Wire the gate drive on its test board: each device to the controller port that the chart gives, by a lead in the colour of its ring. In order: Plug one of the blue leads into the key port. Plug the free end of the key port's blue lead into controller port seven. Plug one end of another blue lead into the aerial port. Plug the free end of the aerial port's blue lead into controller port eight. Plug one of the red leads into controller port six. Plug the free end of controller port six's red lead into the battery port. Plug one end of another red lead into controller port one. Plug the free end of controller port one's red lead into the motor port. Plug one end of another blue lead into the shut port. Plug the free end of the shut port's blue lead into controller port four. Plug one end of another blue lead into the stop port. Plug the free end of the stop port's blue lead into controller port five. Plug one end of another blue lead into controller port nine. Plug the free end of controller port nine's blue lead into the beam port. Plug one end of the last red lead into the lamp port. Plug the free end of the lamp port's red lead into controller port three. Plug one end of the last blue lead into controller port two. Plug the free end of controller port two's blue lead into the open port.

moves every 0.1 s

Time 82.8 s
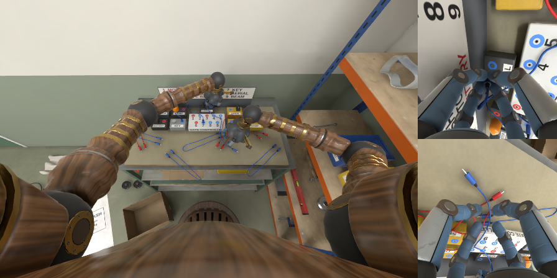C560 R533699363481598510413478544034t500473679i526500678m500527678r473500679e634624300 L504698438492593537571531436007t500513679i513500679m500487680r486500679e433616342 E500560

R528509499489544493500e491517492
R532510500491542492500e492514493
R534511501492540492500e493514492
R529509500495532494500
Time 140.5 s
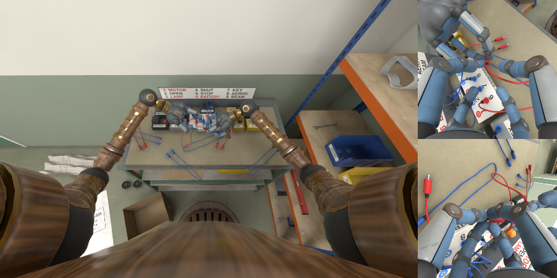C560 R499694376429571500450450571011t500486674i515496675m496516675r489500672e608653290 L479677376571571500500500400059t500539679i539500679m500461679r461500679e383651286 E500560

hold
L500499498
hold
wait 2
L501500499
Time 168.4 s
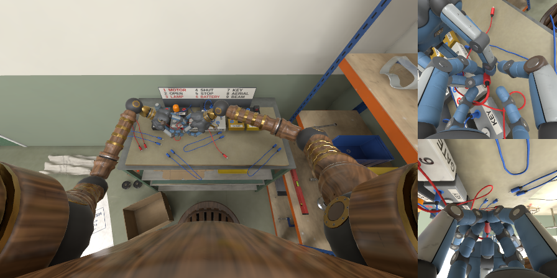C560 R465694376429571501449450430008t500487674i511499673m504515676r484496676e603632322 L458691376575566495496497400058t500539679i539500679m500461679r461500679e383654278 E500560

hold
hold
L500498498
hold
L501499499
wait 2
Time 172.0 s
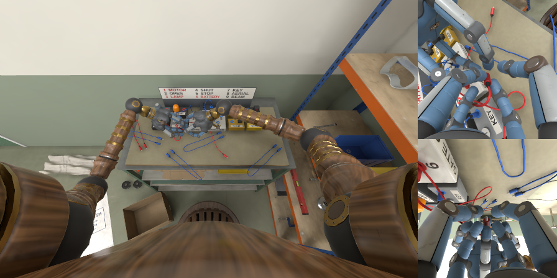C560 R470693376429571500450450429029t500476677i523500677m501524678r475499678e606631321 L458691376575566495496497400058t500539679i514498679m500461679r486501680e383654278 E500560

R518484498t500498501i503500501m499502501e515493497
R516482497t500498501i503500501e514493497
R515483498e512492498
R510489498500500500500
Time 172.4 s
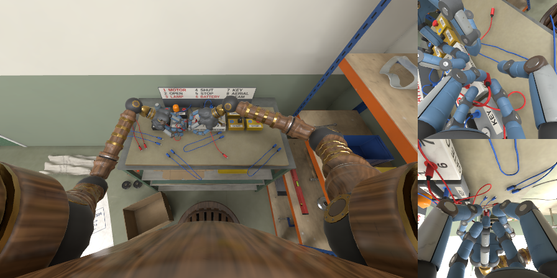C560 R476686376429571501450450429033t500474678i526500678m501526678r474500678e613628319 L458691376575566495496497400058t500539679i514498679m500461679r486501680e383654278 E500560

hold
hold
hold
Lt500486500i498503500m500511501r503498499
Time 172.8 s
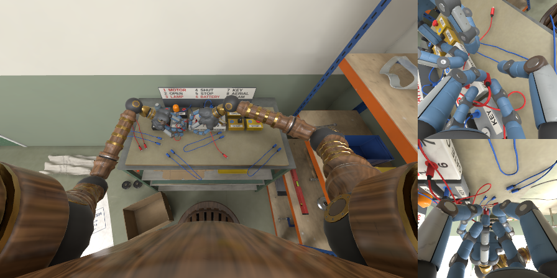C560 R476685376429571500450450429033t500474679i526500678m500526679r474500678e614627319 L458691376575566495496497400058t500538679i514498679m500461679r486501680e383654278 E500560

Lt500486503i497504500r504497498
Lt500486502i495505499m500511501r506496497
Lt500484499i492504497m500511500r508497496
Li489502495m500511500r510499495
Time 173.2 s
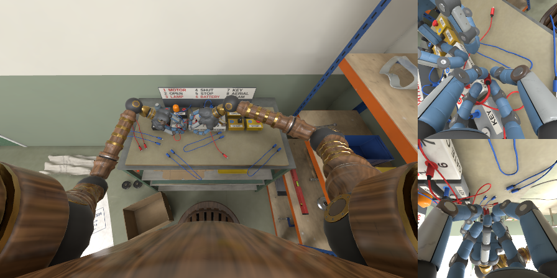C560 R476685376429571500450450429033t500474679i526500678m500526679r474500678e614627319 L458691376575566495496497400024t500518681i514504681m500474681r486497680e383654278 E500560

Li488498494m500511500r512502494
Lt500495498i486494491m500512498r513504493
hold
Lt500498499i498498499r502503499
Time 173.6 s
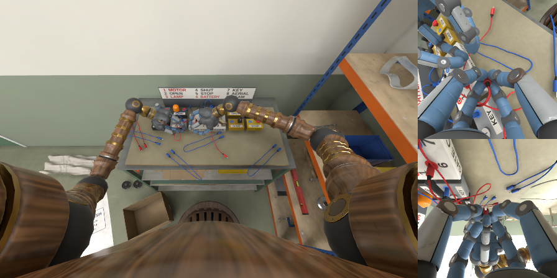C560 R476685376429571500450450429033t500474679i526500678m500526679r474500678e614627319 L458691376575566495496497400011t500514680i514501680m500484681r486498680e383654278 E500560

Lt500497498i497498498m500508497r504505498
Lt500495497i496498497m500511495r506507496
Lt500493496i494497496m500514493r510507495
Lt500495498i493499497m501508496r508500496
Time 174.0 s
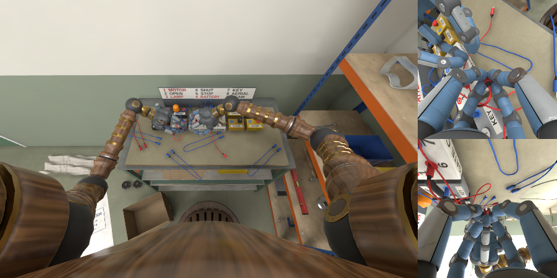C560 R476685376429571500450450429033t500474679i526500678m500526679r474500678e614627319 L458691376575566495496497400009t500514680i514500679m499486680r485502680e383654278 E500560

Lt500487492i481500489m501520488r520498488
Lt500479486i470500480m501530479r531498479
Lt500476484i467500476m501534475r535499475
Lt500477485i468500477r534499476
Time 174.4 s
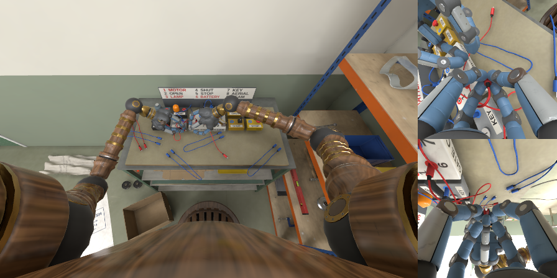C560 R476685376429571500450450429033t500474679i526500678m500526679r474500678e614627319 L458691376575566495496497400007t500513679i513500679m499486680r486501679e383654278 E500560

Lm501534476
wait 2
R507503496499501498500 L502493503499499502500
R515507492497503494500 L504487509496497506500
R525512487494507486500 L509486523492492512500
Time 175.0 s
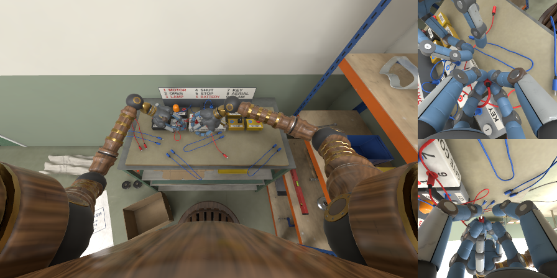C560 R481688374434575500444452433033t500474679i526500678m500526679r474500678e615627318 L459688380571570495500492400007t500513679i513500679m499486680r486501679e382652281 E500560

R533518484492511479500 L515488538489488518500
R535519483491514475500 L518491544489484522500e502461567
R533518484492515474500 L518495544490481525500e511459566
R531517484493515474500 L516496542490480525500e522459565
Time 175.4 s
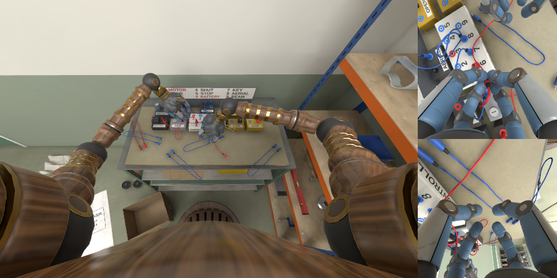C560 R496697366465594501417469453033t500474679i526500678m500526679r474500678e616618323 L465686398545589494529480407007t500513679i513500679m499486680r486501679e382637307 E500560

R530516484495515476500 L516497540492480524500e531460561
R529517484497514478500 L516500540495480524500e540463555
R528515485498512481500 L516506538497480523500e548466550
R523512488499508486500 L515521533498481522500e553475539
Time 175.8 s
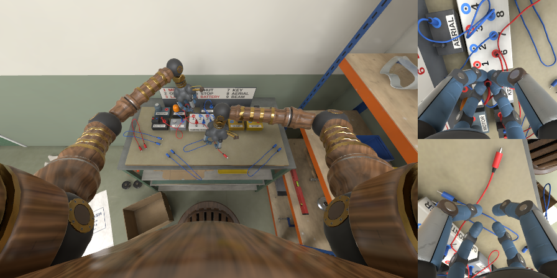C560 R509704361494600500404494472033t500474679i526500678m500526679r474500678e612614329 L470688416514599494561487422007t500513679i513500679m499486680r486501679e399621331 E500560

R516509491500505491500 L512534525500484519500e553486528
R508505495500502495500 L506532512501491511500e536497514
L500521502e516503503
R499499498 L497511498
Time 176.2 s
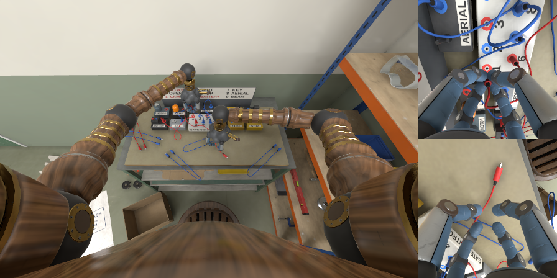C560 R512706359500600501403500474033t500474679i526500678m500526679r474500678e610614329 L472700421501600495570495429007t500513679i513500679m499486680r486501679e413618338 E500560

hold
hold
hold
hold
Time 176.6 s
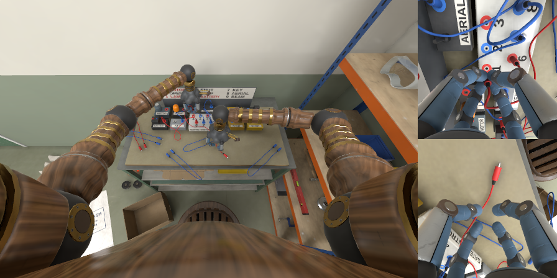C560 R513706359500600501403500474033t500474679i526500678m500526679r474500678e611614330 L472700421501600495570496429007t500513679i513500679m499486680r486501679e413618338 E500560

hold
R499499499
hold
hold
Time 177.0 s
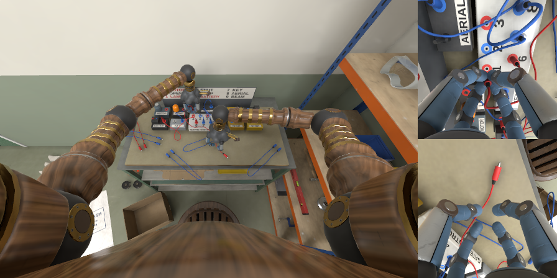C560 R513706359500600501403500474033t500474679i526500678m500526679r474500678e610614330 L472700421501600495570496429007t500513679i513500679m499486680r486501679e413618338 E500560

hold
L499500499
L498505498500499500500
L498511498
L498513498
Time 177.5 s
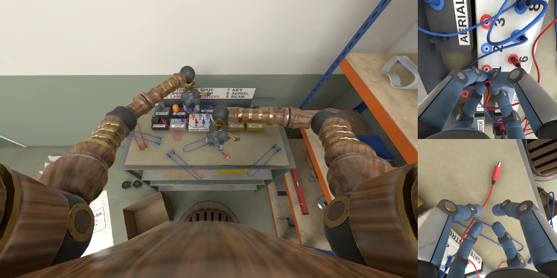C560 R512706359500600501403500474033t500474679i526500678m500526679r474500678e610614330 L471703421501600495571495430007t500513679i513500679m499486680r486501679e413619337 E500560

L499511499
L500508499
L500506498
L500505498
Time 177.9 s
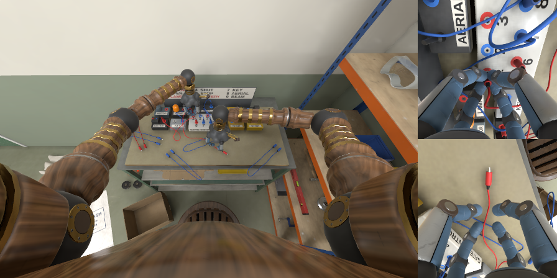C560 R512706359500600501403500474033t500474679i526500678m500526679r474500678e610614330 L471707421501600495571496430007t500513679i513500679m499486680r486501679e415621336 E500560

L500504498
hold
R499500499
hold
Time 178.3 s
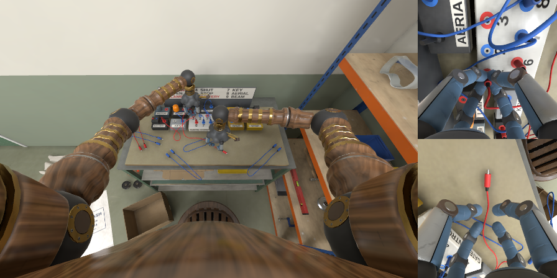C560 R512706359500600501403500474033t500474679i526500678m500526679r474500678e610614330 L471708421501600495571496430007t500513679i512500679m499486680r486501679e415621337 E500560

hold
R500499499 L499503497
hold
L500503499
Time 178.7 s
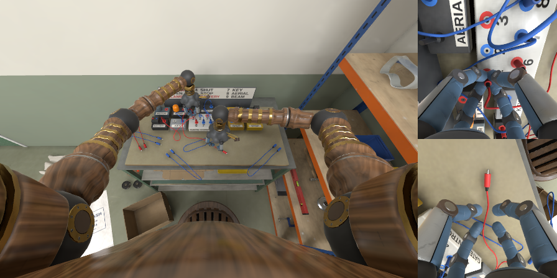C560 R512706359500600501403500474033t500474679i526500678m500526679r474500678e610614330 L471708421501600495571496430007t500513679i512500679m499486680r486501679e415621336 E500560

L502503500
L502503499
L500503497
L499503498
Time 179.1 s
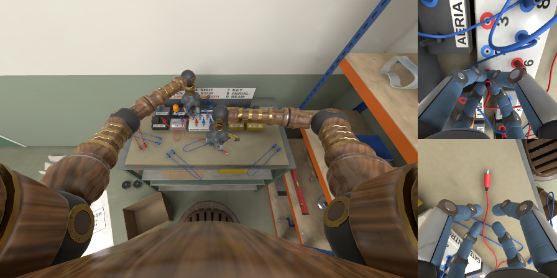C560 R512706359500600501403500474033t500474679i526500678m500526679r474500678e610614330 L471708421501600495571496430007t500513679i512500679m499486680r486501679e415621337 E500560

L498504499
hold
L500504498
hold
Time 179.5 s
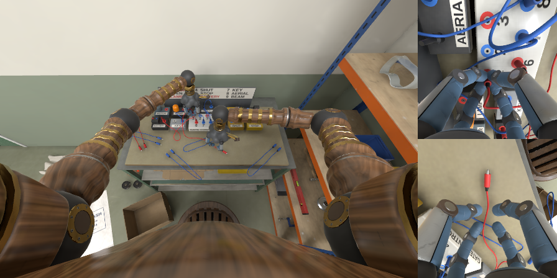C560 R512706359500600501403500474033t500474679i526500678m500526679r474500678e610614330 L471708422501600495571496430007t500513679i512500679m499486680r486501679e415621337 E500560

hold
Lt500474482i464500472m501538470r538499471
L500505498t500469477i457500463m501545461r545499462
Lt500468476i456500462m501546460r546499461
L500506498
L499509498
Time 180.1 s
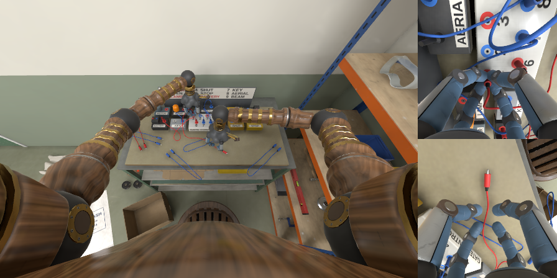C560 R512706359500600501403500474033t500474679i526500678m500526679r474500678e610614330 L471709422501600495571496430006t500512678i512499678m499486679r486501679e416621337 E500560

L499512498
L499514498
L500513498
L499513498
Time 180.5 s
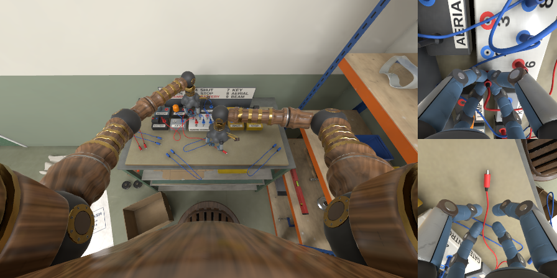C560 R512706360500600501403500474033t500474679i526500678m500526679r474500678e610614331 L471710422501600495571496430006t500512678i512500678m498487679r486501679e416622338 E500560

hold
hold
L499506498e503498502
L499500498
